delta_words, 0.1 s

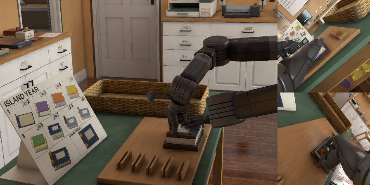R 104 595 1431, 0 100 0, -10 0 100, 11, tips 18 29 106, 18 64 108, 6 45 63, -10 44 56, -22 42 50. L 239 645 1497, -25 96 14, 84 29 -46, 30, tips 55 -104 75, 26 -143 97, 5 -153 102, -18 -145 97, -39 -121 88. Base. Camera 667, -1 29 96, 100 3 0

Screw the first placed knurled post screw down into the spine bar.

R down 1 tipaway 0 close 11t500505497i501493497m500500500r500500500l501499501 L right 1 down 2 tipright 1 close 3t500500500i500500500m499506507r500500500l499498497 B500500500
